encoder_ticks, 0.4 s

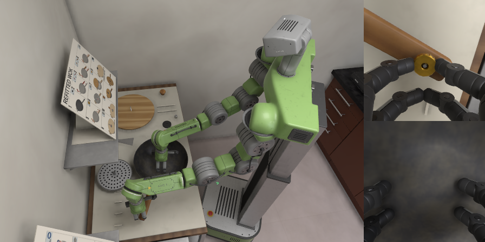R joints -40 24 39 23 32 -102 -34, 491 150 30, 1 1 -100, -28 96 0, 71, tips 18 -43 146, 18 44 146, -18 43 147, -18 -44 146. L joints 33 3 68 26 40 -119 -50, 489 465 102, 0 0 -100, -54 84 0, 18, tips 19 17 146, 18 -17 146, -18 -7 142, -18 5 142. Torso joints 776. Base. Camera 200 825 1327, 16 -61 -78, -96 -29 2
1591,2317,2486,2314,2409,886,1656,71,18,-43,146,18,44,146,-18,43,147,-18,-44,146,2423,2087,2817,2341,2507,690,1484,18,19,17,146,18,-17,146,-18,-7,142,-18,5,142,776,0,0,2048

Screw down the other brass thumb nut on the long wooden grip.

1594,2325,2463,2308,2404,904,1646,56,18,-43,147,18,40,147,-18,44,147,-18,-42,148,2403,2081,2767,2429,2539,634,929,3,18,4,141,18,2,138,-18,1,139,-18,-1,140,775,0,0,2048
